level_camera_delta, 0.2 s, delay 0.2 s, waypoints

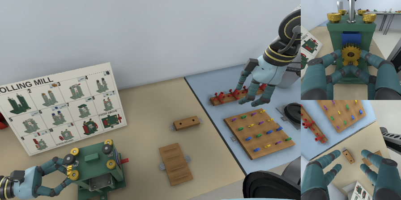R 305 355 305, 0 100 0, -24 0 -97, 43, tips 18 -30 131, 19 30 131, -19 30 131, -19 -30 131. L -262 528 111, 91 30 28, 30 0 -95, 33, tips 18 25 130, 19 -25 131, -19 -6 126, -19 4 126. Base. Camera 1485, 0 78 62, 100 0 0

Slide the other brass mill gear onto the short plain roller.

R500500500500499500501t500500500i500500500m500501500r500499500 L508500503500500500486t500471488i498544474m500524484r500478484 B500500500
